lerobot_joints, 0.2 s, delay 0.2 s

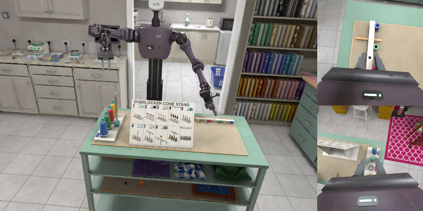R joints 112 65 -98 101 -67 -2 -68, 606 -298 1272, 56 14 -82, 26 -97 1, 30. L joints 0 35 -2 77 -13 -77 -75, 441 541 884, 0 53 -85, 100 0 0, 26. Torso joints 901. Base. Camera 2135 146 1808, -89 -4 -46, -6 100 4
{"right_j1.pos": 112.3, "right_j2.pos": 64.9, "right_j3.pos": -98.4, "right_j4.pos": 100.6, "right_j5.pos": -67.0, "right_j6.pos": -2.0, "right_j7.pos": -68.2, "right_grip.pos": 27, "left_j1.pos": 0.5, "left_j2.pos": 35.1, "left_j3.pos": -1.6, "left_j4.pos": 77.2, "left_j5.pos": -13.4, "left_j6.pos": -76.8, "left_j7.pos": -75.5, "left_grip.pos": 24, "t1.pos": 901.2, "forward.pos": 0.0, "left.pos": 0.0, "turn_left.pos": 0.0}

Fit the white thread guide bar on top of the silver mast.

{"right_j1.pos": 112.3, "right_j2.pos": 64.9, "right_j3.pos": -98.4, "right_j4.pos": 100.6, "right_j5.pos": -67.0, "right_j6.pos": -2.0, "right_j7.pos": -68.2, "right_grip.pos": 27, "left_j1.pos": 1.8, "left_j2.pos": 35.2, "left_j3.pos": -3.8, "left_j4.pos": 74.4, "left_j5.pos": -12.6, "left_j6.pos": -75.1, "left_j7.pos": -74.9, "left_grip.pos": 36, "t1.pos": 901.1, "forward.pos": 0.0, "left.pos": 0.0, "turn_left.pos": 0.0}
